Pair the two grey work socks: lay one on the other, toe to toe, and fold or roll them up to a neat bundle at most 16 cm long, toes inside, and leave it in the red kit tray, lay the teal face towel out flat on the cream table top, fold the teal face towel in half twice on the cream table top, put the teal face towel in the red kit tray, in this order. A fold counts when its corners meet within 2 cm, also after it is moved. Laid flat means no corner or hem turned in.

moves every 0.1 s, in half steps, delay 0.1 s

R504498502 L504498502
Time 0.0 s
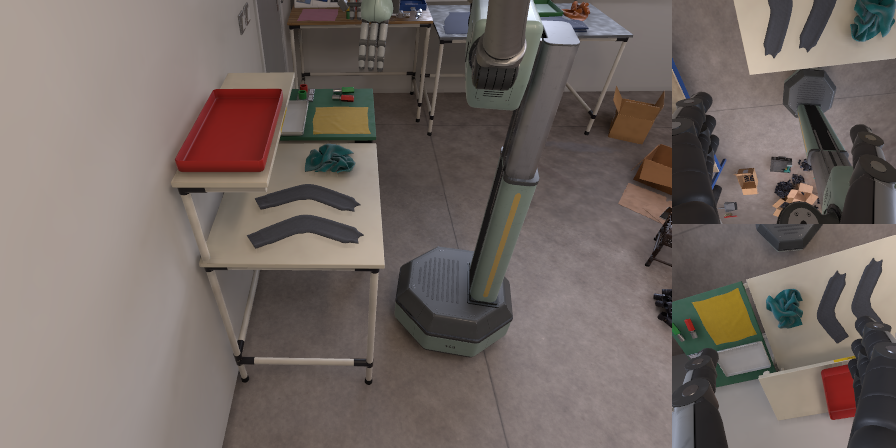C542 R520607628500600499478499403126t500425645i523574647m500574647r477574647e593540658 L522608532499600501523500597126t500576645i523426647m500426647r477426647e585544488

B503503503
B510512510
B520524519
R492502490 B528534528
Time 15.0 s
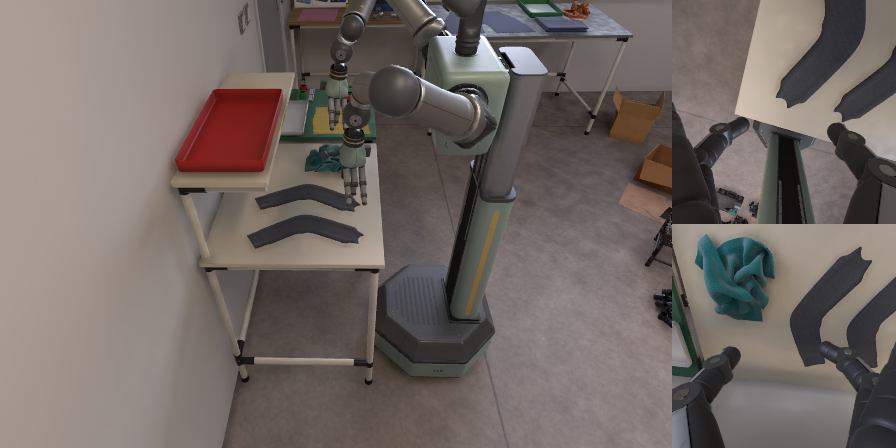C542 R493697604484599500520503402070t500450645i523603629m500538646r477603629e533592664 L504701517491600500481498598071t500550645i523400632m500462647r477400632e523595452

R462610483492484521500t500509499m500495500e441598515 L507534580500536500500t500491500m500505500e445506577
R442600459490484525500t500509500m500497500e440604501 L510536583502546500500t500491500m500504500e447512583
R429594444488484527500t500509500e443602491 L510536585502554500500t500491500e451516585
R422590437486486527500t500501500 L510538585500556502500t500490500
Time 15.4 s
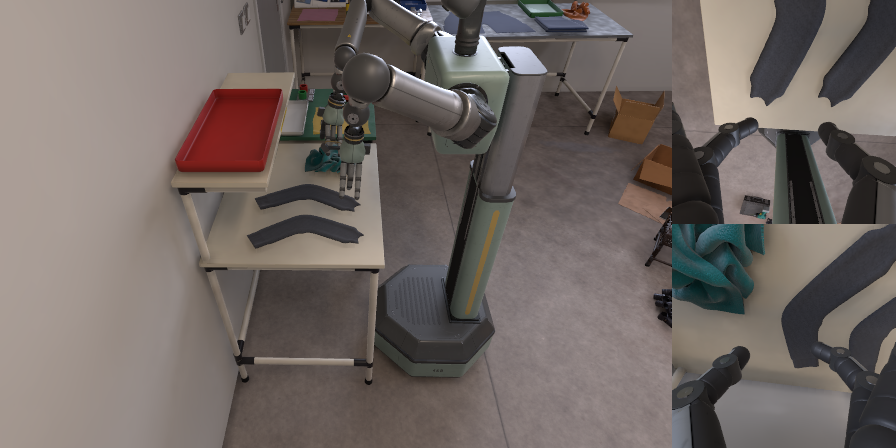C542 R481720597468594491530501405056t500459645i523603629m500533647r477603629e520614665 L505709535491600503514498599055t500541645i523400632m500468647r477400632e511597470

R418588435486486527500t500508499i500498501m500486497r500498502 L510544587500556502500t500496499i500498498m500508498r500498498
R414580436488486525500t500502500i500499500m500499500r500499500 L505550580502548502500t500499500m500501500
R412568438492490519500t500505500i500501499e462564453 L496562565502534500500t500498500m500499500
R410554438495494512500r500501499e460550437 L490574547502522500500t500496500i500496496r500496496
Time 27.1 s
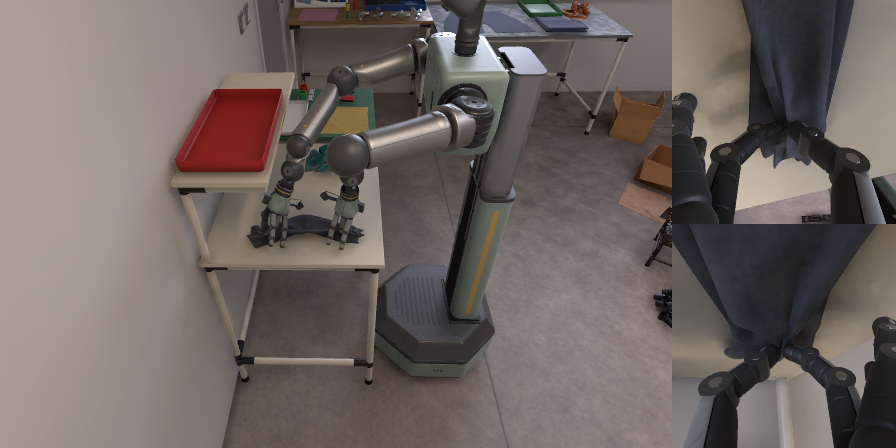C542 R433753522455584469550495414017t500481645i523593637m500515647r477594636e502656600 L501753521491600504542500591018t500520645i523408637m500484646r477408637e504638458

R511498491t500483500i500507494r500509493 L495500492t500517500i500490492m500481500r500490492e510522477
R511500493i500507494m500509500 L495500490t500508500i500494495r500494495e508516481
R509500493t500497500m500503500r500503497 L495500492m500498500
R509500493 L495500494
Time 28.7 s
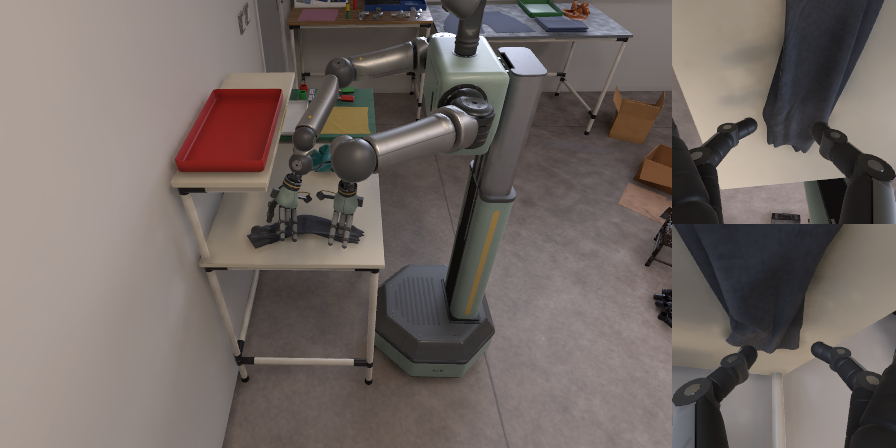C542 R444745526457587475550500414052t500464645i523602630m500534647r477600631e500648606 L500745518492600503508498600052t500536645i523397629m500466647r477397629e507637453

R570478564518500494500e493460537 L515494511503410494500
R572478566518500494500 L515496509503406494500
R572476566518502494500 L515496507502406496500
R575480571518500494500 L517498509502410496500
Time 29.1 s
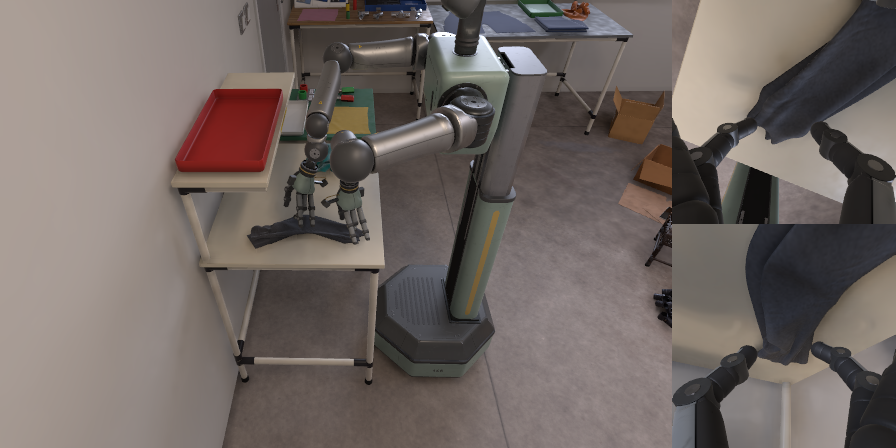C542 R460740540460591486550509414052t500464645i523602630m500534647r477601631e500640614 L503745520495600501442497582052t500536645i523397629m500466647r477397629e506640455

R571476576517498492500 L515496509502418496500
R568472588515492491500e505462554 L513498507502436496500e498500500
R564468603515488489500e511456577 L512500505502456496500
R559466619513484487500e519460597 L508502503502478498500
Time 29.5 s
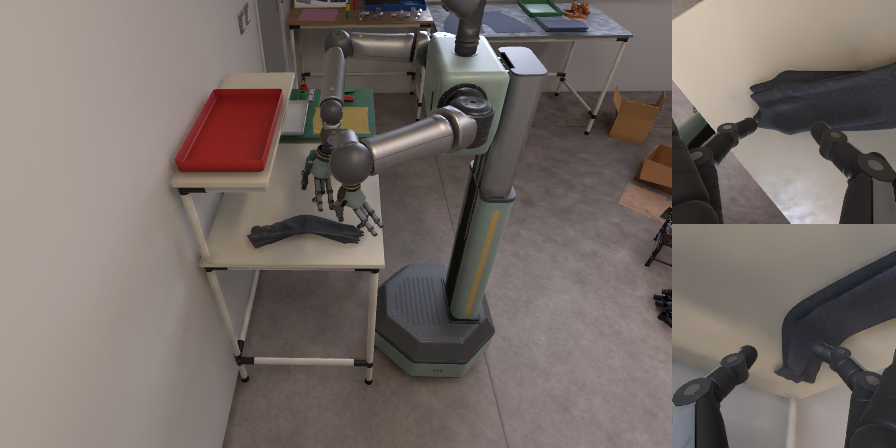C542 R474735558466594494556515419052t500464645i523602630m500534647r477601631e501632627 L506744521498600501411498545052t500536645i523397629m500466647r477397629e505641455

R558464627510480483500e533458618 L506502501500492500500
R558462631509476483500 L506504501
R558460631509476483500 L508502501
R558460631510478483500 L508502501
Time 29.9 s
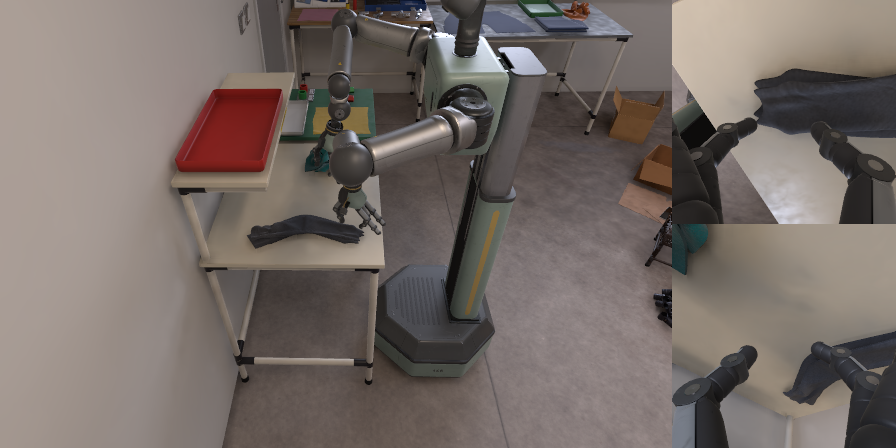C542 R487727586477597496570513430052t500464645i523602630m500534647r477601631e511624654 L507745521499600501409498542052t500536645i523397629m500466647r477397629e506642455

R558462627510478483500e574474606 L506504499
R553464620509478483500e579478595 L506504499
R546468606509482485500e576482581 L504502500
R535478575505486489500e557492553 L504502500
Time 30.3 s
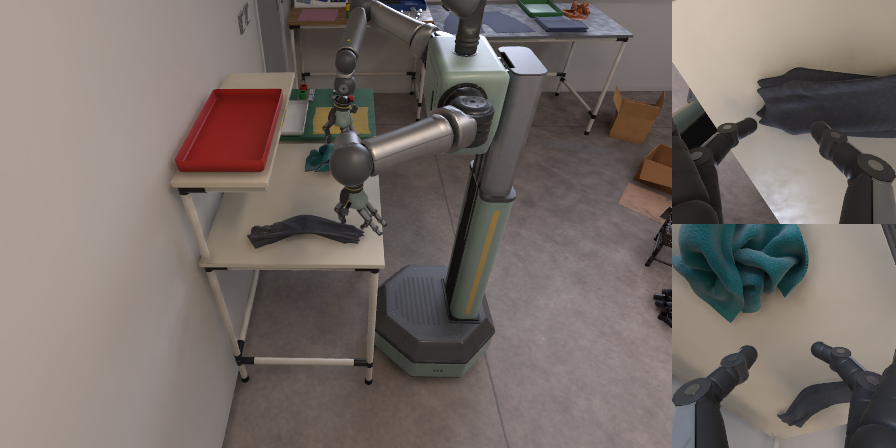C542 R498719611488599499581509443052t500464645i523602630m500534647r477601631e528619675 L508746521499600501409498542052t500536645i523397629m500466647r477397629e505642455

R522486548503490494500
R512492521
R505496506
hold
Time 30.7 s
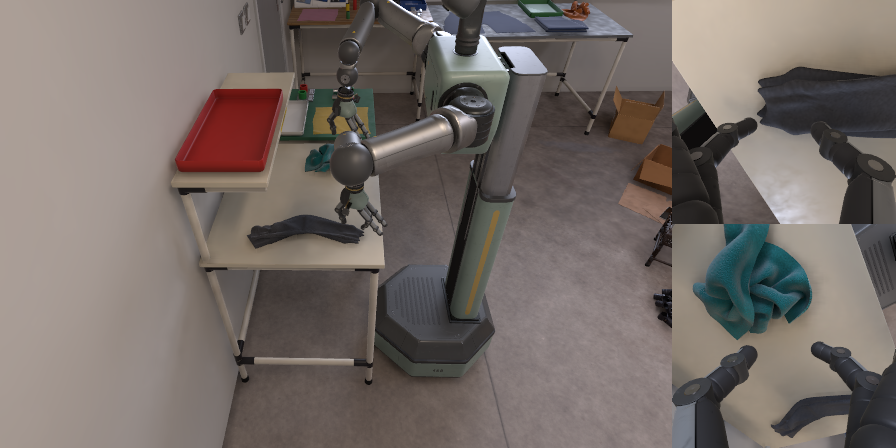C542 R501717618491600500584507446052t500464645i523602630m500534647r477601631e533619680 L508747521499600501409498542052t500536645i523397629m500466647r477397629e505642455

hold
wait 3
R502500498 L502500498
hold
R502498498
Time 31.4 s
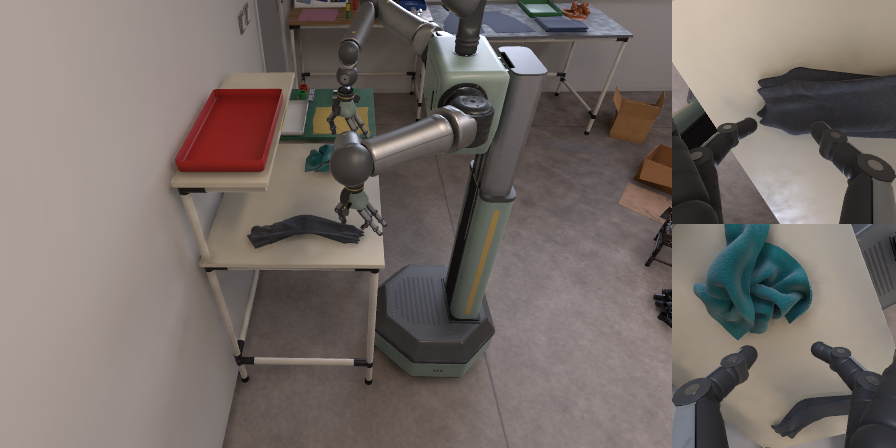C542 R501718618491600500584507446052t500464645i523602630m500534647r477601631e533619680 L508747521499600501409498542052t500536645i523397629m500466647r477397629e505642455

hold
hold
L504504500
L504510500
L502522498
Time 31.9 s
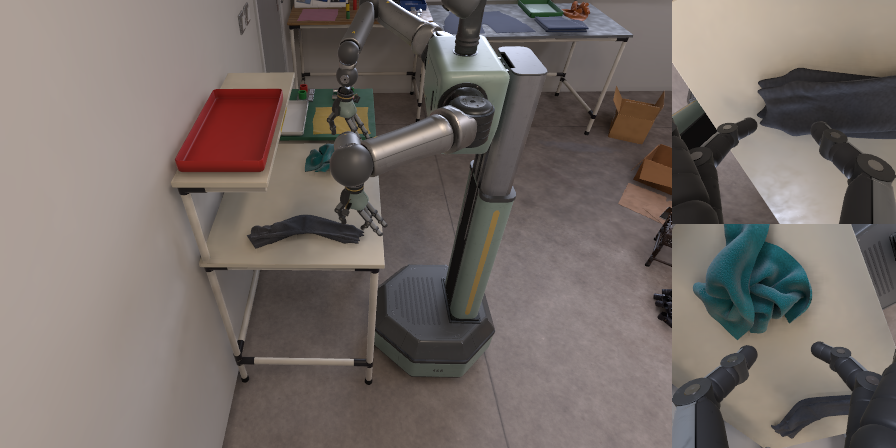C542 R501717618491600500584507446052t500464645i523602630m500534647r477601631e533619680 L508747521499600501409498542052t500536645i523397629m500466647r477397629e505643455

L502530498
L504532500
L504532500
L504524500
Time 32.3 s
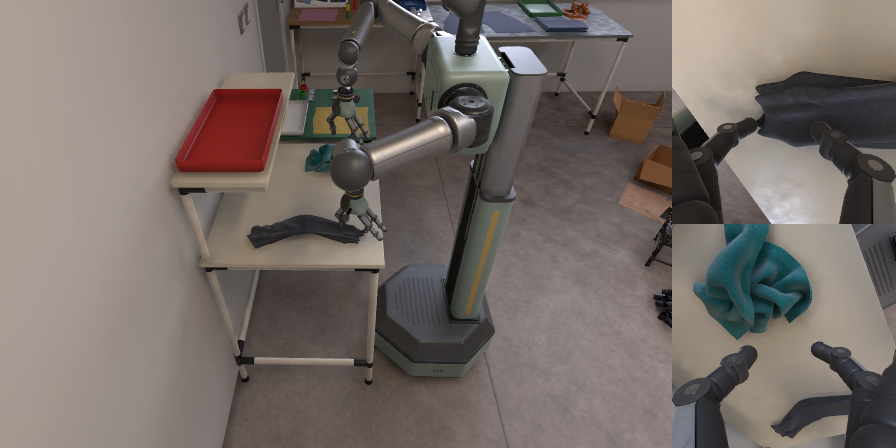C542 R501717617491600500584507446052t500464645i523602630m500534647r477601631e533619680 L509754521499600501409499542052t500536645i523397629m500466647r477397629e505648456

L502516498t500498500m500502500
L500506500t500494500m500505500
L498504500t500495500
L498504500t500495500m500505500
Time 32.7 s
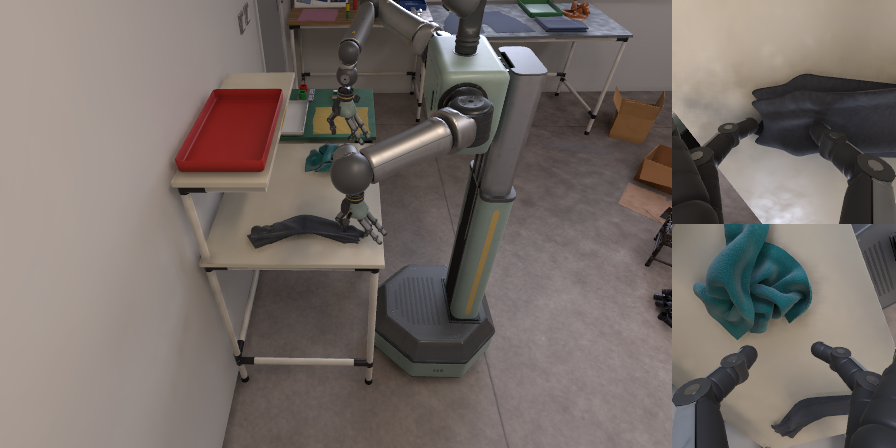C542 R501717618491600500584508446052t500464645i523602630m500534647r477601631e533619680 L508756521498600501409497542047t500534645i523397629m500469647r477397629e505649456

L500504500t500495500m500505500
L498504500t500495500m500505500
Lt500495500m500505500
L500504500t500495500m500505500
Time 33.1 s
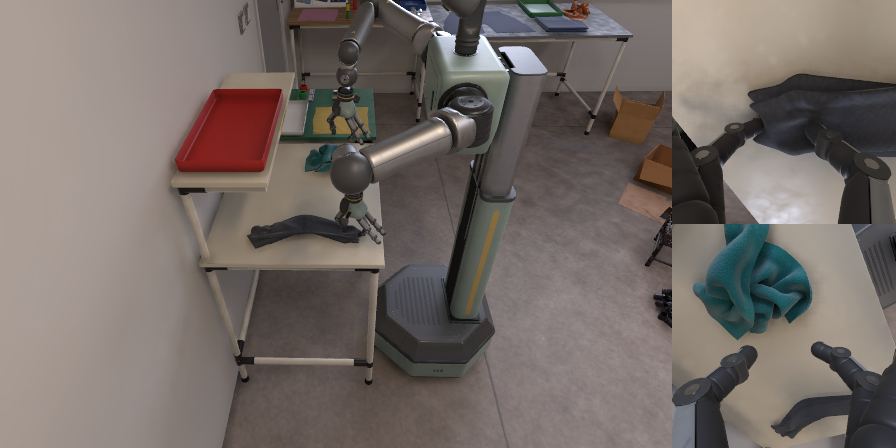C542 R501718618491600500584507446052t500464645i523602630m500534647r477601631e533619680 L507756522497600501409497542037t500529645i523397629m500474647r477397629e505649457

L498504500t500495500m500505500
Lm500505500
L500504500t500496500m500505500
L500504500t500496500m500505500
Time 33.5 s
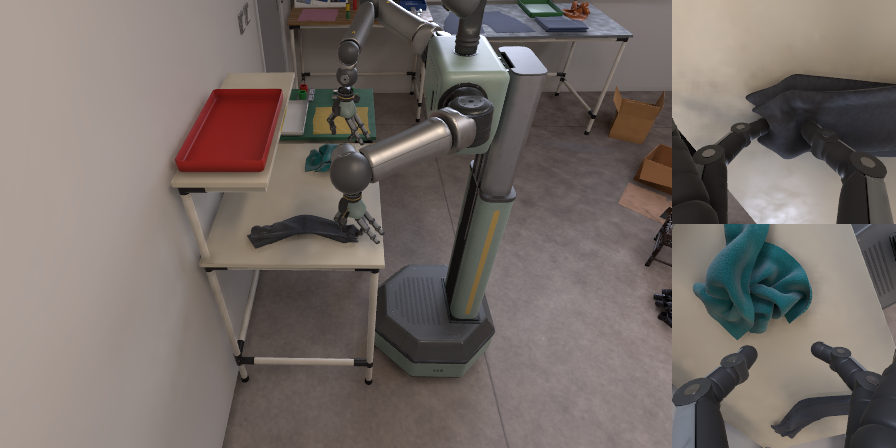C542 R501717618491600500584507446052t500464645i523602630m500534647r477601631e533619680 L506756522497600501409497542028t500526645i523397629m500480647r477397629e505649457

L498504500t500496500m500505500
Lt500496501m500505500
L500504500t500496501m500505500
L500504500t500496501m500505500
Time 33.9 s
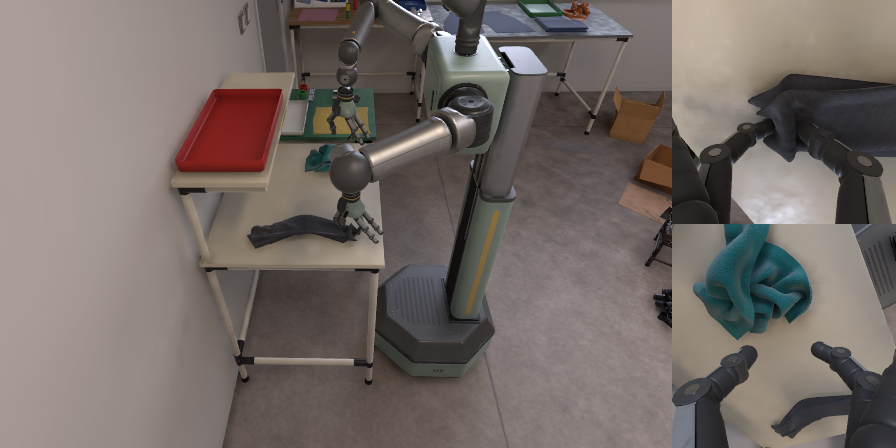C542 R501717618491600500584507446052t500464645i523602630m500534647r477601631e533619680 L505756523498600501409497542019t500522645i523397629m500485647r477397629e505649457

L498504500t500496500m500506500
Lt500495500m500506500
L500506500t500495500m500506499
L500504500m500506499
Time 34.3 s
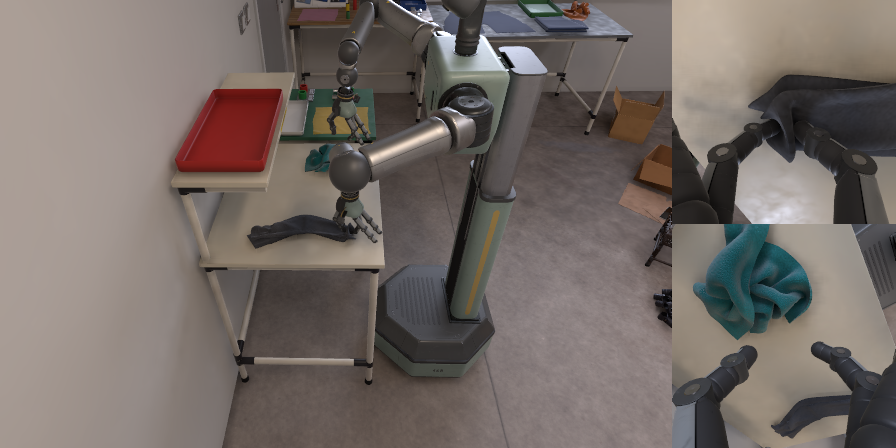C542 R501717618491600500584507446052t500464645i523602630m500534647r477601631e533619680 L504756523498600501409497542009t500517645i523397629m500491647r477397629e504649458

L500504500t500496501m500506500
L500506500t500502501
L500506500t500502500m500507499
L500506500t500495498m500511495
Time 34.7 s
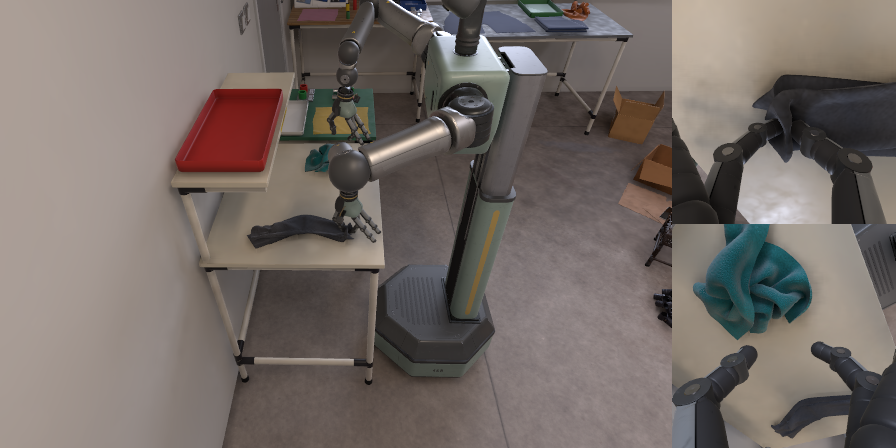C542 R501717618491600500584508446052t500464645i523602630m500534647r477601631e533619680 L504756523498600501409498542004t500515645i523397629m500493648r477397629e504649459

Lt500485494i500503503m500524486r500503503
Lt500477489i500506505m500534476r500506505
L502504498t500475488i500508506m500536474r500508506
Li500506505r500506505
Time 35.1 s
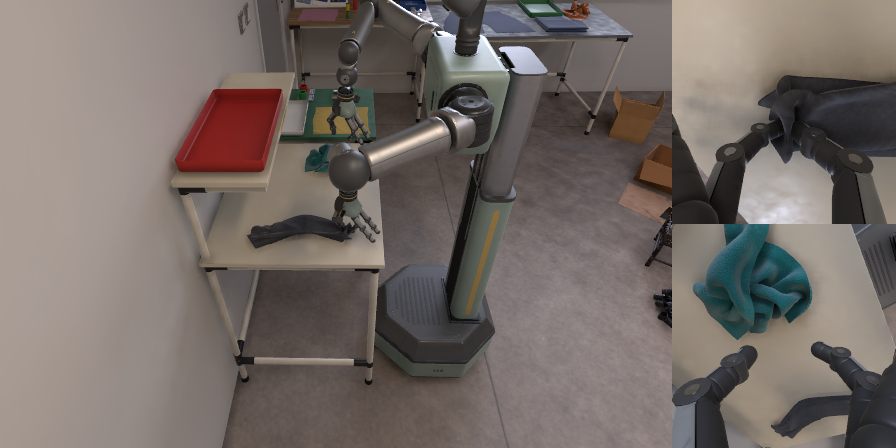C542 R501717618491600500584507446052t500464645i523602630m500534647r477601631e533619680 L503756524498600501409498542001t500514644i523401632m500495647r477401632e504649459

L504502498i500506505r500506505
L502496498i500507505r500507505
L498488500i500506504r500506504
L494474503
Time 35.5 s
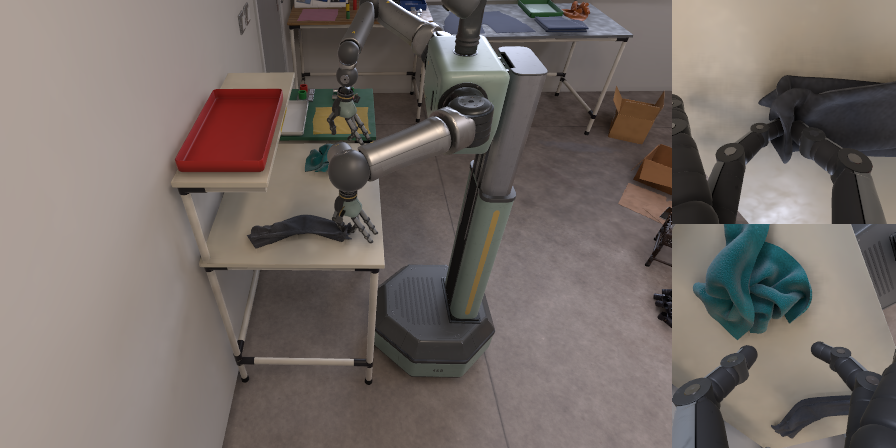C542 R501717618491600500584507446052t500464645i523602630m500534647r477601631e533619680 L503756523498600501409498542001t500514644i523409639m500495647r477409639e504648459

L492462505i500504502r500504502
L492458505i500505503r500505503
L492460503i500505503r500505503
L494472503i500505502r500505502
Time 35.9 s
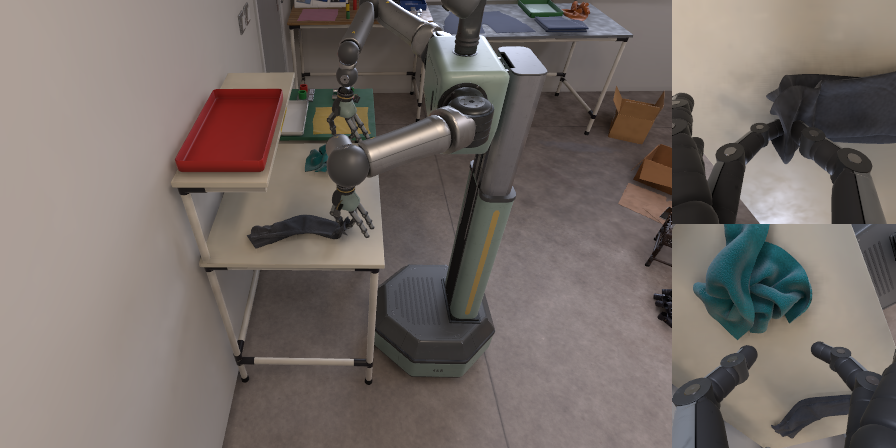C542 R501717618491600500584507446052t500464645i523602630m500534647r477601631e533619680 L501748524498600501409498542001t500514644i523414642m500495647r477414642e504643458

L496482500i500503501
Li500503501r500503501
L502498500i500504502r500504502
hold
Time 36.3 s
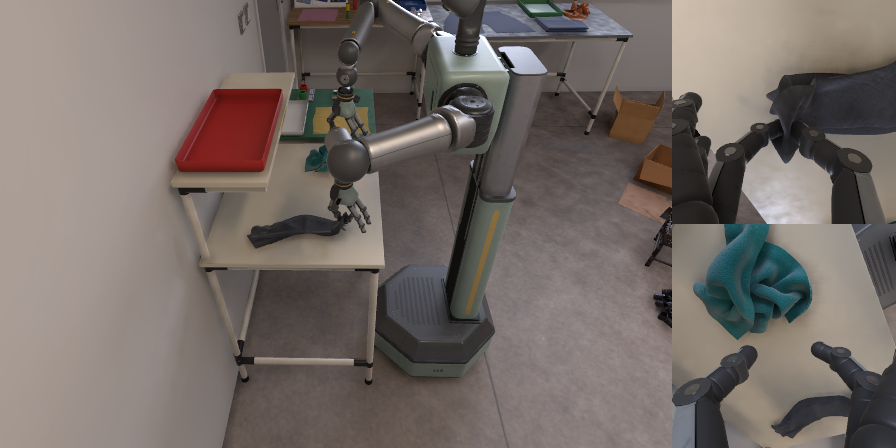C542 R501717618491600500584507446052t500464645i523602630m500534647r477601631e533619680 L500745525499600501409498542001t500514644i523419644m500495647r477419644e504642458

hold
L492492505500496500500
L479484510500492500500
L458474520500486500500e490478523
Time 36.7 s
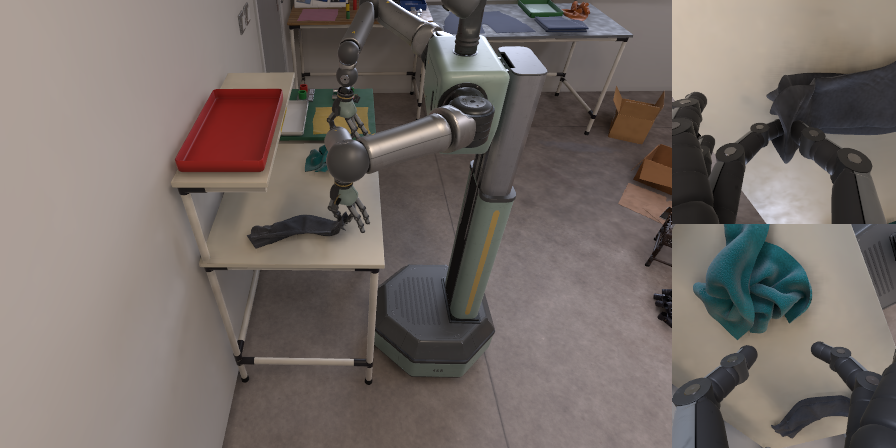C542 R501717617491600500584508446052t500464645i523602630m500534647r477601631e533619680 L499744526499600501408498540001t500514644i523422645m500495647r477422645e503641459

L440466530500478500500
L425460537504472502500
L417460540509466505500
L409464538515462511500
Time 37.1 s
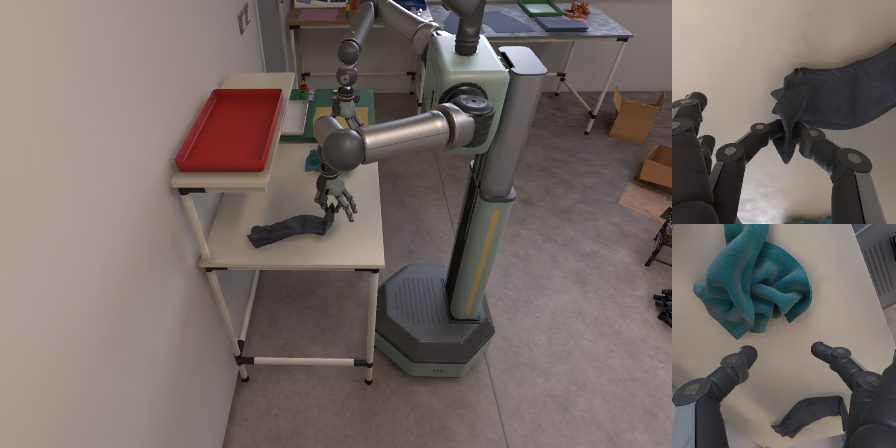C542 R501718618491600500584507446052t500464645i523602630m500534647r477601631e533619680 L485737532498600502403497524001t500513644i523422645m500495647r477422645e501637465

L409474532519458514500
L413488514523454514500
L415502496528450516500
L417518475530450515500e522530452
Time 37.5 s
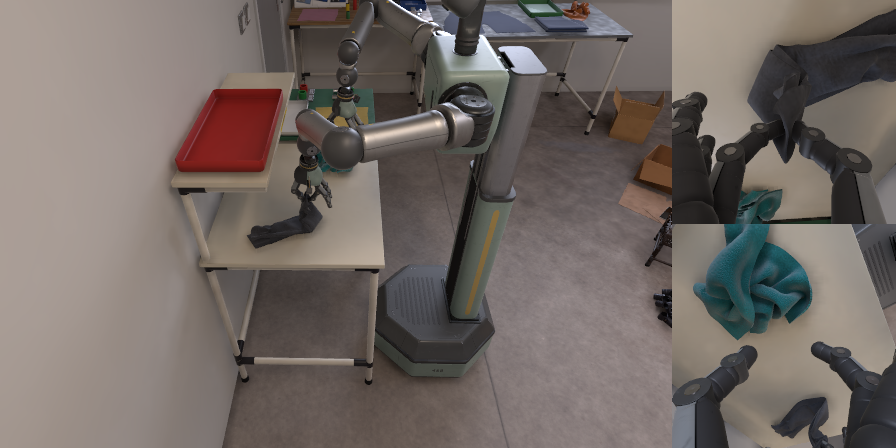C542 R501717618491600500584507446052t500464645i523602630m500534647r477601631e533619680 L464733538486598515401488490000t500513644i523422645m500495647r477422645e502640462

L422530463529452513500e526536449
L432536460525460512500e526546455
L445538465521470510500e523544466
L455542470515480509500
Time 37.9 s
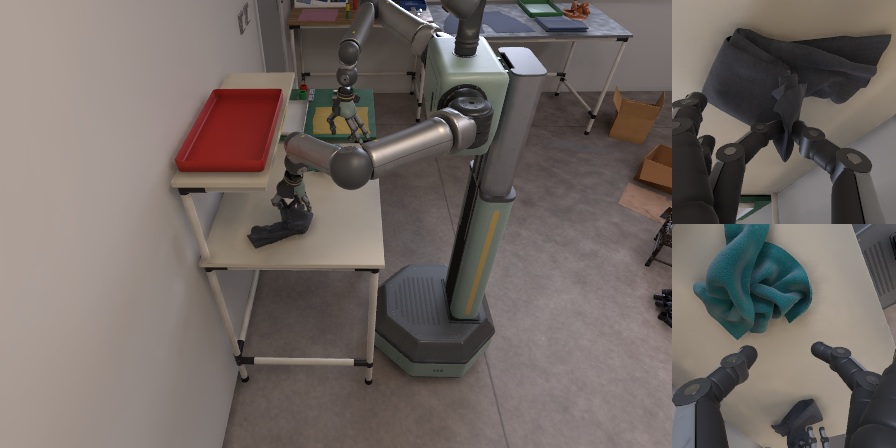C542 R501717617491600500584508446052t500464645i523602630m500534647r477601631e533619680 L448739531471592526412485456000t500513644i523422645m500495647r477422645e507648453

L468538479509490509500
L479526486
L487516491502498504500t500477488m500535474
L491508495502498504500t500487493i500494497m500522484r500493497
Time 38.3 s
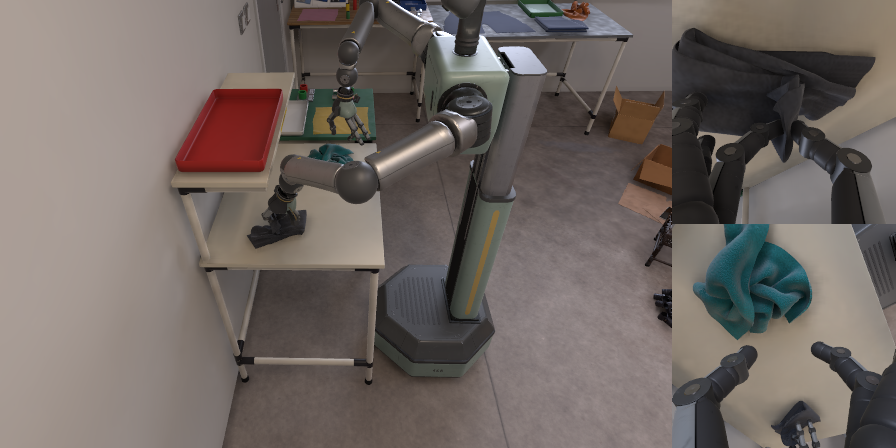C542 R501717617491600500584507446052t500464645i523602630m500534647r477601631e533619680 L440746527465589529416483449000t500513644i523422645m500495647r477422645e509653451

L496504496t500506499i500486492m500495496r500486492
L496500496500500504500t500520501i500477485m500474500r500477485
L495500494500500504500t500523502m500471501r500482488
L491500493501500506500t500519501i500488491m500474501r500488491
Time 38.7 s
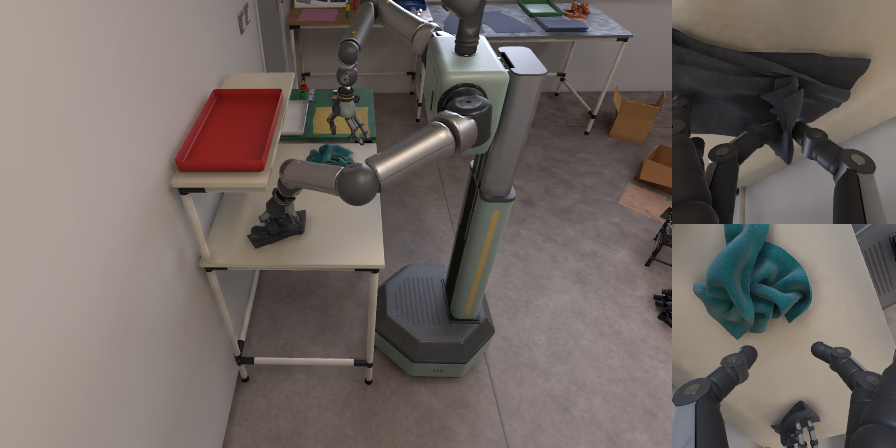C542 R501717617491600500584507446052t500464645i523602630m500534647r477601631e533619680 L439748526462588530417482448021t500522644i523405636m500483646r477405636e509654451

L487498491501500508500t500509500m500489500
L489496491499500508500i500498498m500497500
L491494493501500506500r500499499
L496496498500500504500
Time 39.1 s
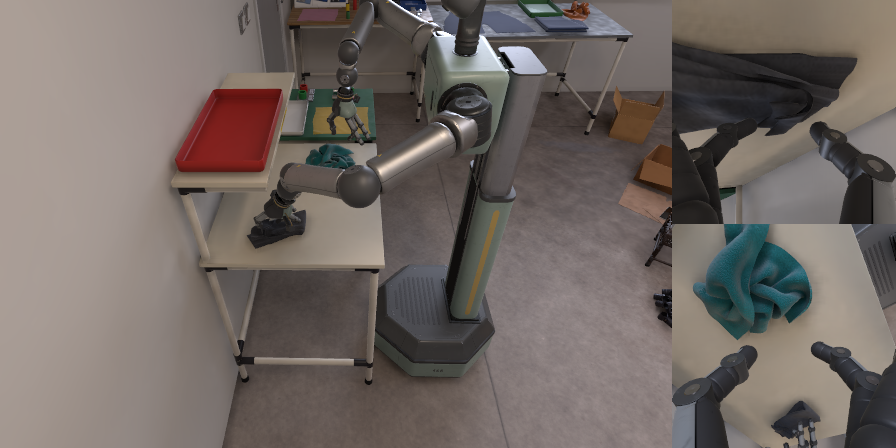C542 R501717617491600500584507446052t500464645i523602630m500534647r477601631e533619680 L436747524458586529418477448051t500535645i523398630m500466646r477398629e510654450

hold
hold
hold
hold
L504490500
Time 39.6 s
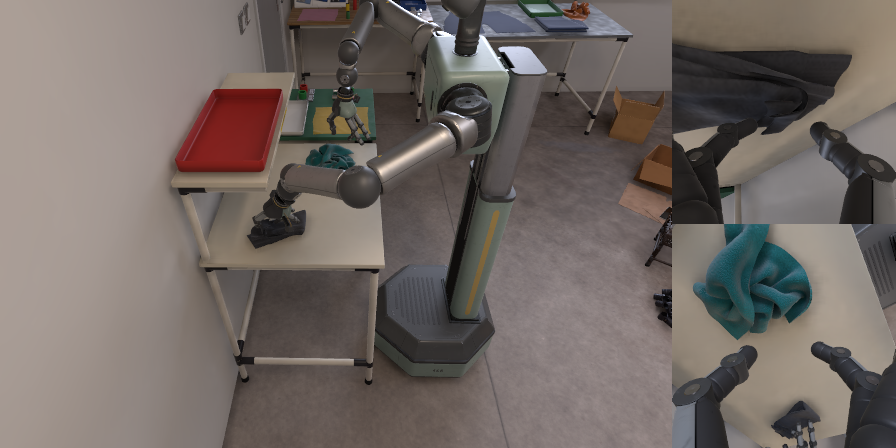C542 R501717617491600500584507446052t500464645i523602630m500534647r477601631e533619680 L435747524457585530418477448051t500535645i523397629m500466646r477399630e510654450

L506482501
L515474507496504500500
L527468514492508497500
L544468524485514489500
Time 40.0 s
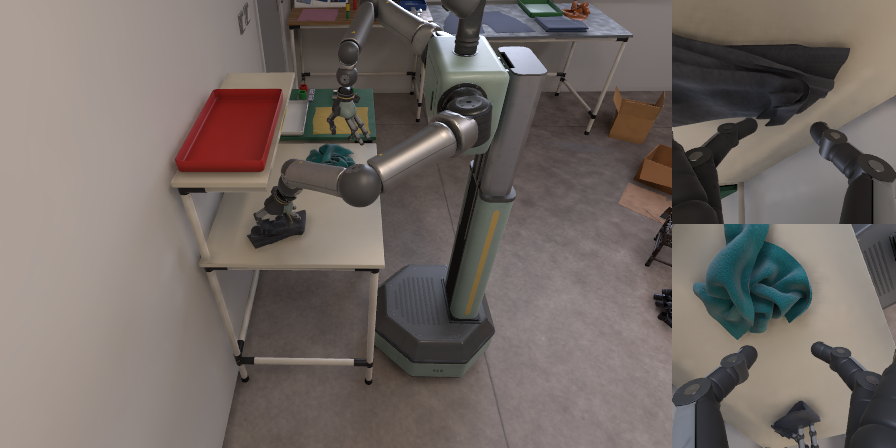C542 R501717617491600500584508446052t500464645i523602630m500534647r477601631e533619680 L438742526459587528416476451051t500535645i523397629m500466646r477399630e510651449

L559476533478520480500
L572488542471524472500e456464572
L578500543467522469500t500499500m500502500e452470593
L572510536467516469500m500501500e459480596
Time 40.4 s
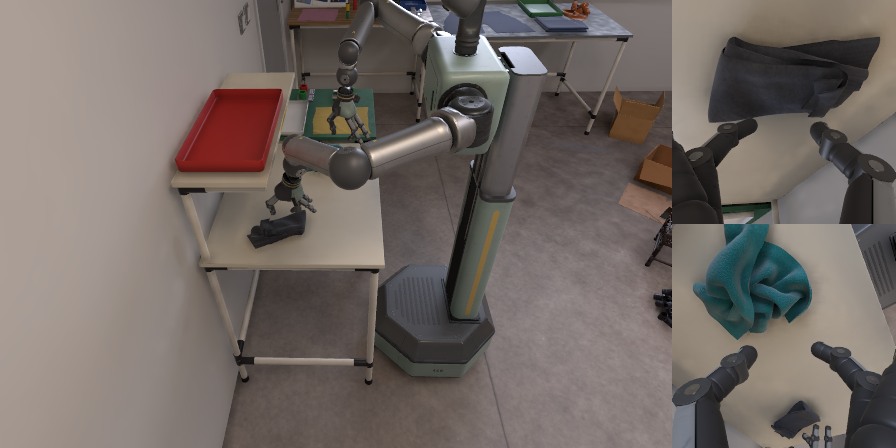C542 R501717617491600500584508446052t500464645i523602630m500534647r477601631e533619680 L453740534479596516406484469051t500535645i523397629m500467646r477399630e502644462

L559514527471508472500t500494499i500502502m500509498r500500499e466494593
L541516514480502480500t500499500i500499500m500501500r500499499e476502572
L527514508487498487500t500498500m500502500
L514510499493498493500t500493499i500502502m500510498r500499499
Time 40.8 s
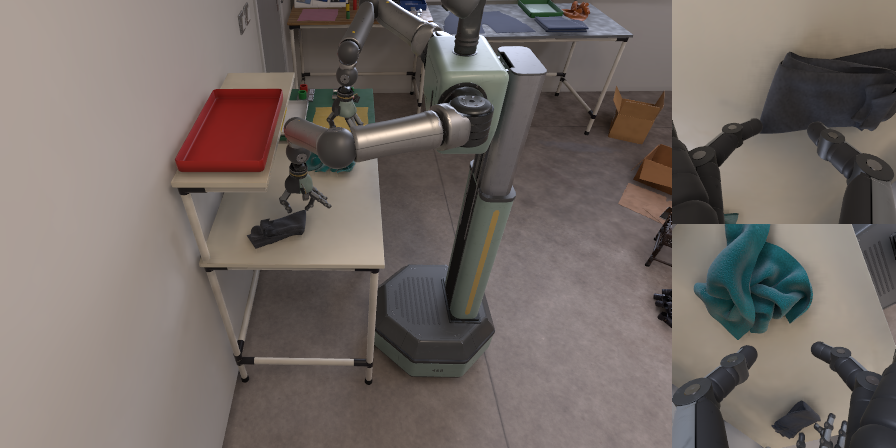C542 R501718618491600500584507446052t500464645i523602630m500534647r477601631e533619680 L462744537494600501404495474044t500532644i523397629m500470646r477400632e497644476

L506502499t500499501i500501500m500500501r500496496
Li500499499
Lt500502501r500496496
Li500496496m500497500r500497498
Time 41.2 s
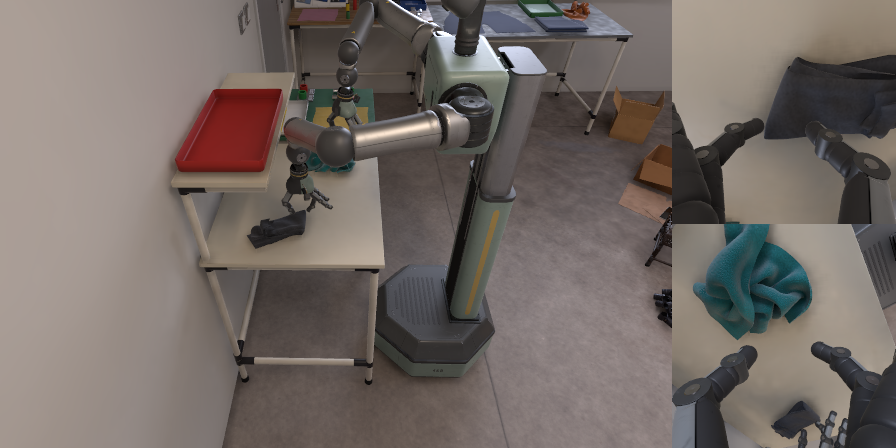C542 R501717618491600500584507446052t500464645i523602630m500534647r477601631e533619680 L463744537496600500404496474042t500531645i523400631m500471647r477401632e497644477

L502504500i500497497
L500514498r500496497
L500526498500500502500i500497497r500498498
L500536498
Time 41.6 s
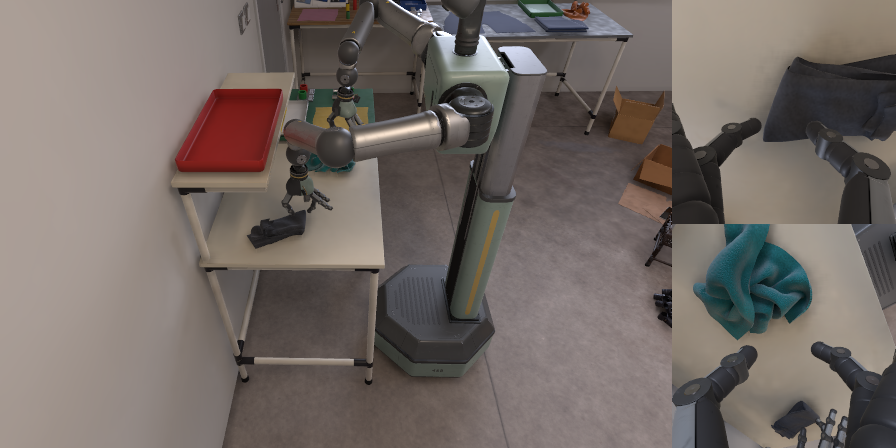C542 R501717618491600500584507446052t500464645i523602630m500534647r477601631e533619680 L463747537495600500404495474043t500531645i523399631m500470646r477397629e497646478

L500542498500500504500
L500540498r500498498
L500530498r500497497
L500518498500500502500t500498500i500498498m500502500r500498498
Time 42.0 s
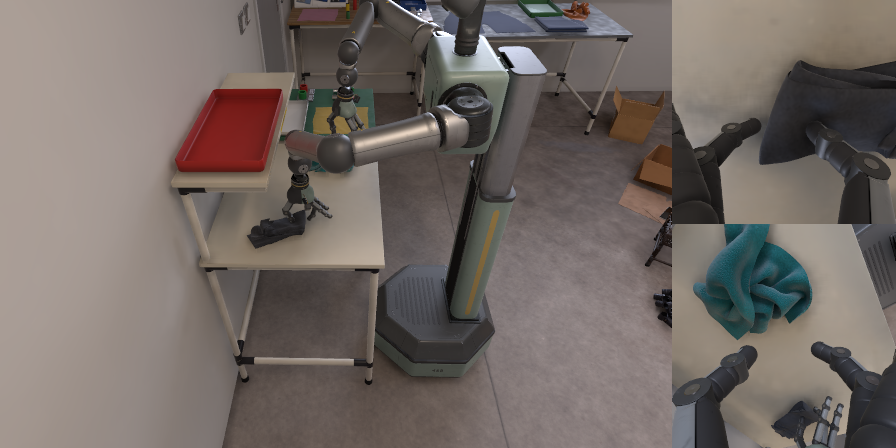C542 R501717618491600500584507446052t500464645i523602630m500534647r477601631e533619680 L462756537494600500404494474043t500531645i523399631m500470646r477400631e497651479

L500510498t500494500m500505500
L500506496500500502500
L498506496t500495500m500505500
L498506498502500500500t500495500m500505500
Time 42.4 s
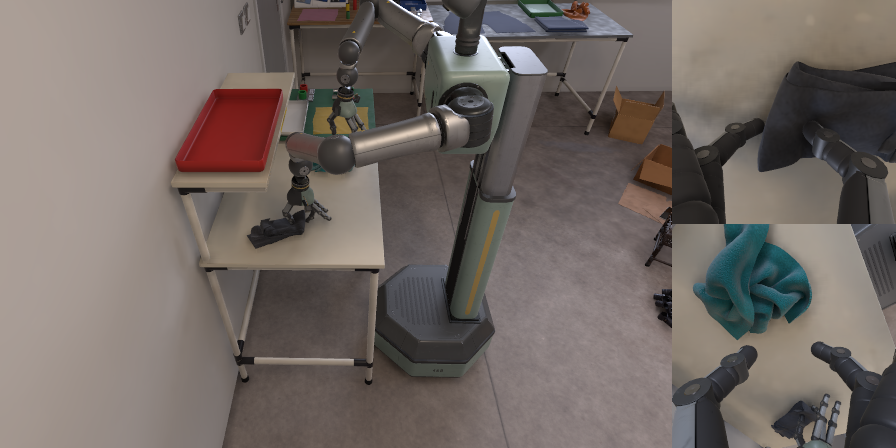C542 R501717618491600500584508446052t500464645i523602630m500534647r477601631e533619680 L461756537491600500404491474034t500526645i523400632m500475646r477400632e497651479

L500504498502500500500t500495500m500505500
L500504498500500502500t500496500m500505500
L500506498t500496500m500505500
L500504498t500496500m500505500
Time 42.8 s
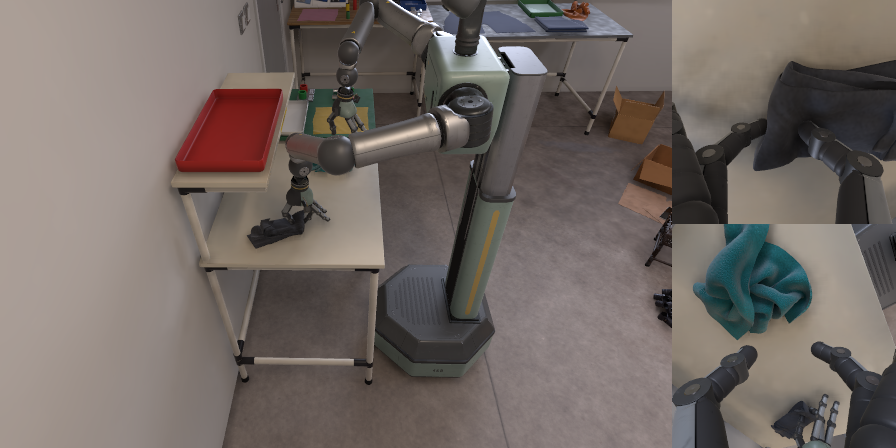C542 R501717618491600500584507446052t500464645i523602630m500534647r477601631e533619680 L460756537489599500404489473025t500522644i523400632m500480647r477400632e497651479

L498504496502500500500m500505500
Lt500496501m500505500
L500504496500500502500m500506500
L498504498t500497501m500506500
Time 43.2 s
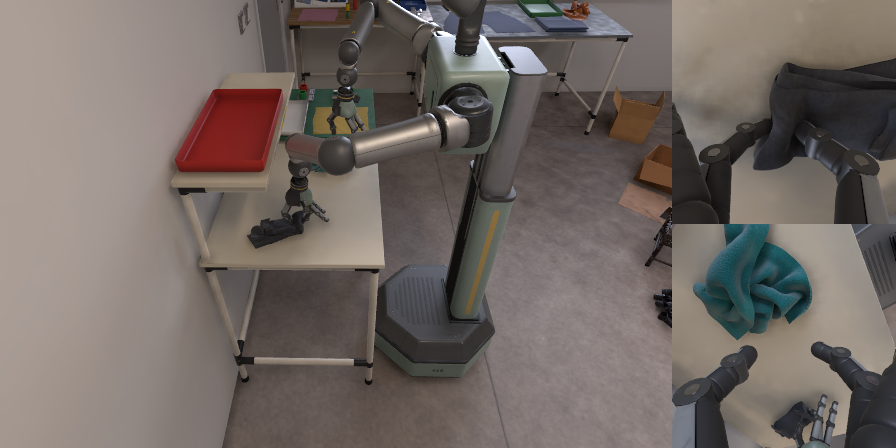C542 R501717618491600500584507446052t500464645i523602630m500534647r477601631e533619680 L459756536488599500404488473017t500519645i523400632m500484647r477400632e497651478

L498506498t500496500m500506499
L498506496500500500500t500496500m500507499
L498506496502500502500t500496500m500507499
L498506496t500496500
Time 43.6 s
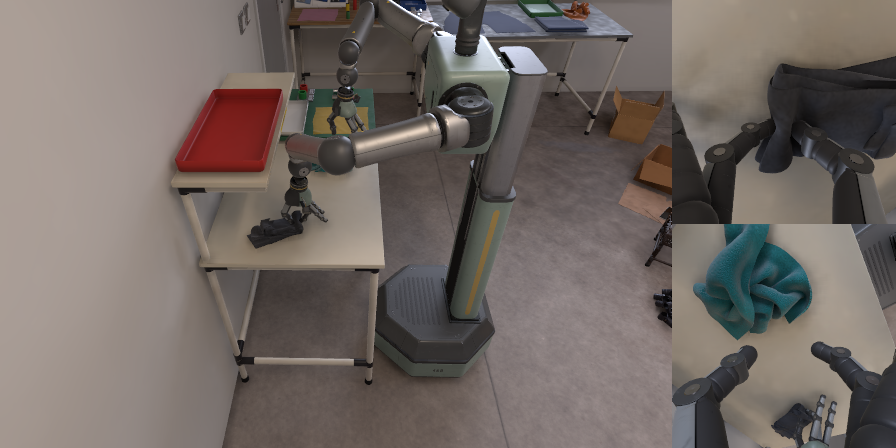C542 R501717618491600500584508446052t500464645i523602630m500534647r477601631e533619680 L458756536486599500405487473010t500515644i523400632m500487648r477400632e498651478

L498506498500500500500t500501500m500503498
L498506498500500502500t500492497i500499499m500518492r500499499
Lt500483492i500502501m500531483r500501501
Lt500477488i500505504m500537476r500505504
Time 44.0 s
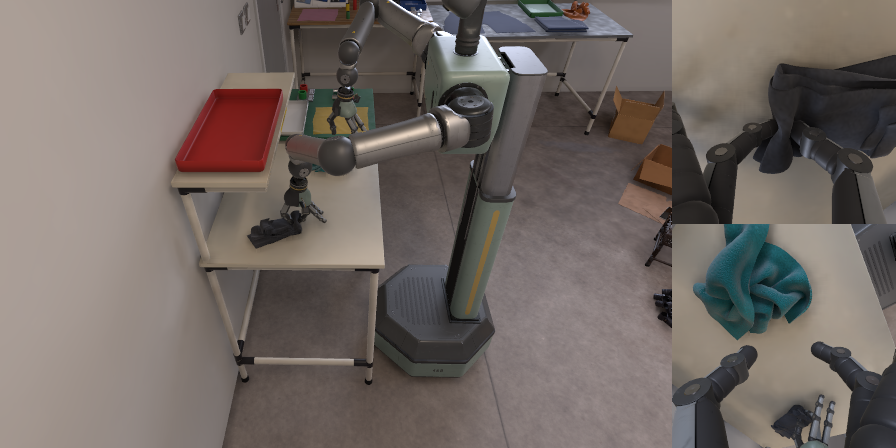C542 R501717618491600500584507446052t500464645i523602630m500534647r477601631e533619680 L457756536485599500405485473005t500513644i523402633m500491646r477401633e498651478

Li500506504m500535477r500506505
Li500504503r500507505
Li500503502m500534478r500506504
Li500503502
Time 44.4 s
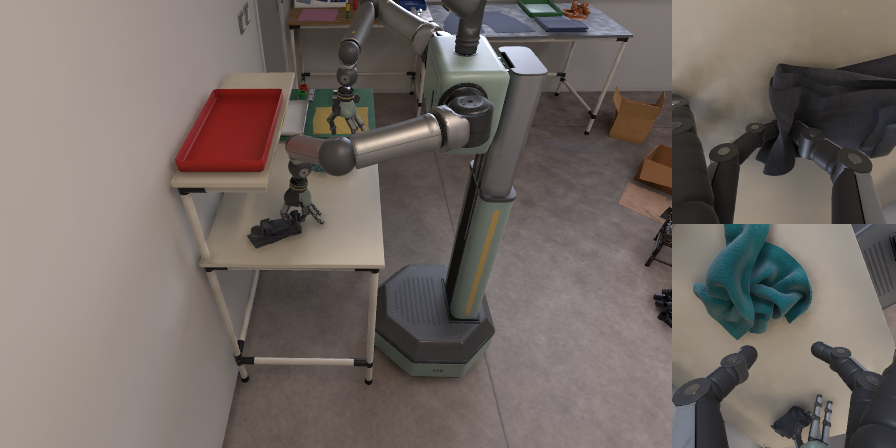C542 R501717618491600500584507446052t500464645i523602630m500534647r477601631e533619680 L457756536485599500405486473003t500513643i523408638m500492646r477410639e498651478

L504504498r500505503
L508498499r500506503
L514492503i500502501r500506503
L527484510r500505503
L544476518r500505503
